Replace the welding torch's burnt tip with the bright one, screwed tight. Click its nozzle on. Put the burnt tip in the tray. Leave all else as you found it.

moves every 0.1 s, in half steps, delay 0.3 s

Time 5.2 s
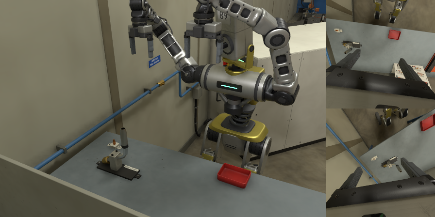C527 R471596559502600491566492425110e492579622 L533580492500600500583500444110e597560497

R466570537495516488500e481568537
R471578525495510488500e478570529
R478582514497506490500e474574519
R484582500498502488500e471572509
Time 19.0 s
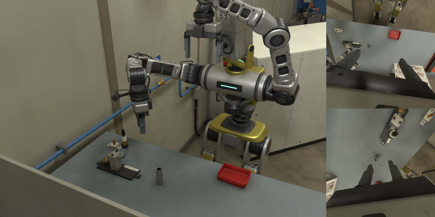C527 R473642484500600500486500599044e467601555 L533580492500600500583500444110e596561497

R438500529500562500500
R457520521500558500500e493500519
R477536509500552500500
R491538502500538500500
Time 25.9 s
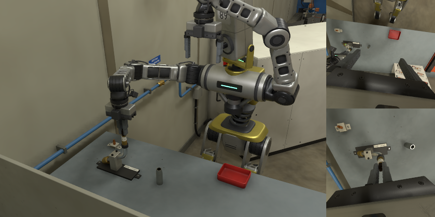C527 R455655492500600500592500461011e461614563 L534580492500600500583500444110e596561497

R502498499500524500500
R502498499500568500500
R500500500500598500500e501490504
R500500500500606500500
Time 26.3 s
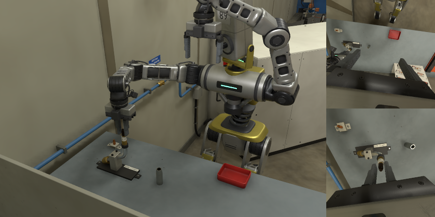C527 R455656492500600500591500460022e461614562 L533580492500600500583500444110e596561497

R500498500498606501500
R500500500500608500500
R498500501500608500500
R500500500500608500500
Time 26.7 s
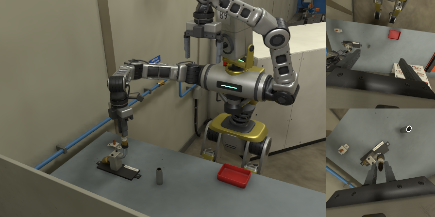C527 R455655492500600500543500410022e461612563 L533580492500600500583500444110e596560497

R500500500500608500500
R500500500499606498500e501490502
R500500500500606500500
R500500500500608500500
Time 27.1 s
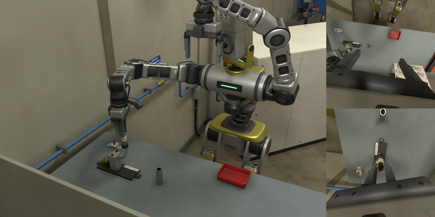C527 R455655492500600500465500406022e461612563 L533580492500600500583500444110e597560497

R502500499500608500500
R500500500500608500500
R500500500500608500500
R500500500500608500500
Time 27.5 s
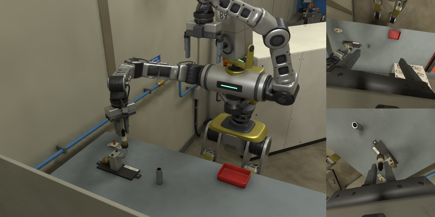C527 R455655492500600500408500460022e462610563 L533580492500600500583500444110e596560497

R500500500500606500500e503488503
R500500500500606500500
R500500500500608500500
R500500500500608500500
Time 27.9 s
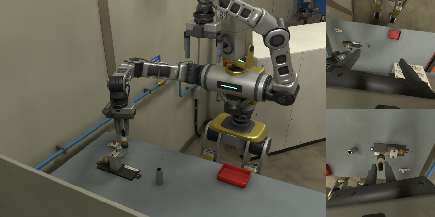C527 R455655492500600500408500539022e462609563 L533580492500600500583500444110e596561497

R500500500500608500500
R500500500500608500500
R500500500500608500500
R500500500500606500500e503488500
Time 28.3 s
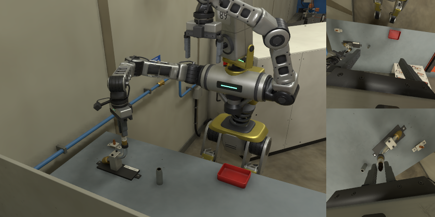C527 R455655492500600500464500593022e462608563 L533580492500600500583500444110e596561497

R500500500502606499500
R500500500500608500500
R500500500500584500500
R500500500500540500500
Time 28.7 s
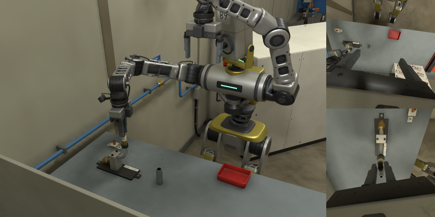C527 R455655492500600500542500591022e463606563 L533580492500600500583500444110e596560497

hold
hold
R500500500500500500478
hold
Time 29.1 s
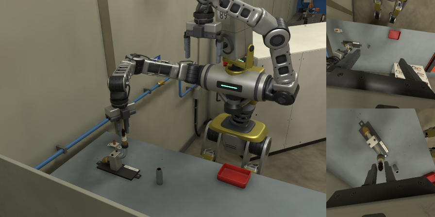C527 R455655492500600500580500561022e463606563 L533580492500600500583500444110e596560497

hold
hold
R500500500500492500500
R500500500500456500500
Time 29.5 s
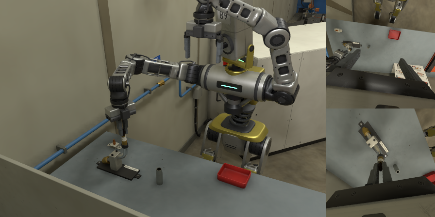C527 R455655492500600500580500560011e463606563 L533580492500600500583500444110e596560497

R500500500500416500500
R500500500500396500500
R500500500500392500500e500502500
R500500500500392500500
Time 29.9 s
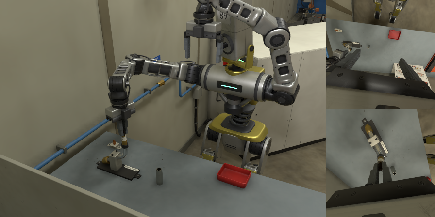C527 R455655492500600500556500583011e462607563 L533580492500600500583500444110e596560497

R500500500500394500500
R500500500500394500500
R500500500500392500500
R500500500500392500500
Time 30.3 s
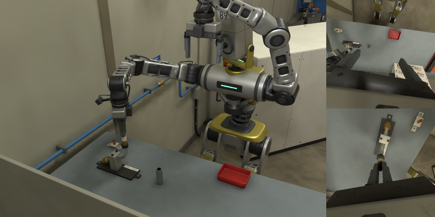C527 R455655492500600500480500598011e462608563 L533580492500600500583500444110e596561497

R500500500500392500500
R500500500500392500500e500500500
R500500500500392500500
R500500500500392500500
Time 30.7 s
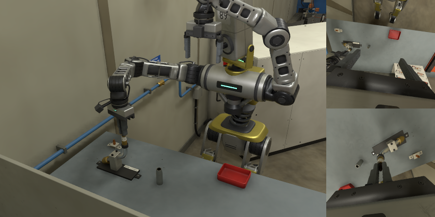C527 R455655492500600500415500553011e462610563 L533580492500600500583500444110e596561497

R500500500500392500500
R500500500500392500500
R500500500500394500500
R500500500500394500500
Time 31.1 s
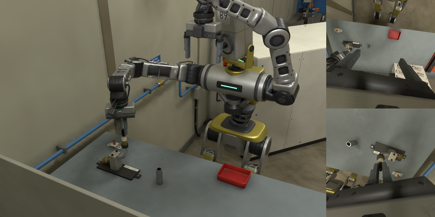C527 R455655492500600500403500475011e462610563 L533580492500600500583500444110e596561497

R500500500500392500500e500500503
R500500500500392500500
R500500500500392500500
R500500500500392500500
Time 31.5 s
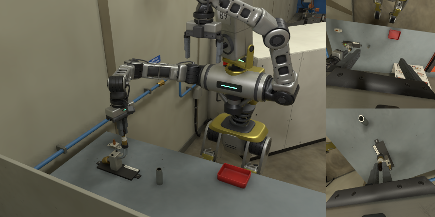C527 R455655492500600500450500413011e461611563 L533580492500600500583500444110e596560497

R500500500500392500500
R500500500500392500500
R500500500500394500500
R500500500500394500500e501496504
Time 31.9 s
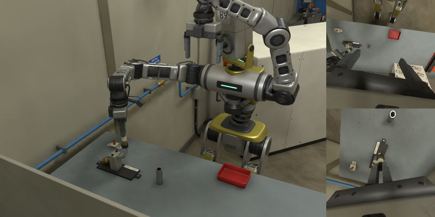C527 R455655492500600500529500404011e461613563 L533580492500600500583500444110e597560497

R500500500500400500500
R500500500500436500500
hold
hold
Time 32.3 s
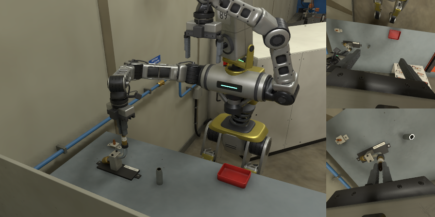C527 R455655492500600500588500452011e461613563 L533580492500600500583500444110e596561497

hold
R500500500500500500511
hold
hold
hold
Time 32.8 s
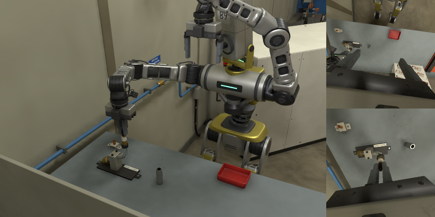C527 R455655492500600500592500461011e461613563 L533580492500600500583500444110e596561497

R500500500500524500500
R500500500499566498500
R500500500499596498500
R500500500500606500500
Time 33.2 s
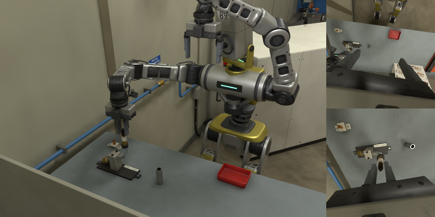C527 R455655492500600500591500459022e461613562 L533580492500600500583500444110e596561497

R500500500500608500500
R500500500500608500500
R500500500500608500500e501490502
R500500500500608500500
